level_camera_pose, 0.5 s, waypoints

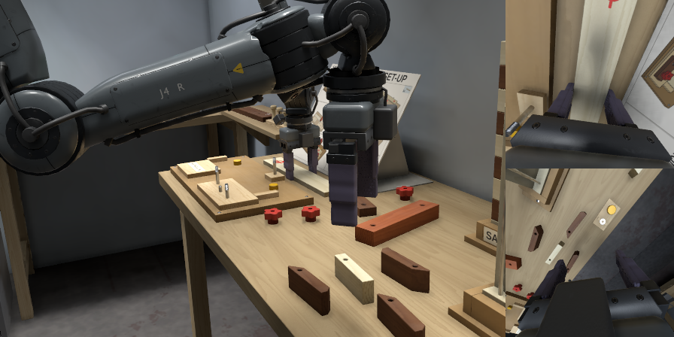R 110 223 636, 0 100 0, -41 0 -91, 94. L 102 408 1404, 0 100 0, 92 0 38, 56. Base. Camera 1222, -2 27 96, 100 6 0
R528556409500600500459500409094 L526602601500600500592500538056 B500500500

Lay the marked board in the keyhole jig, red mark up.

L525588601500600500592500538047
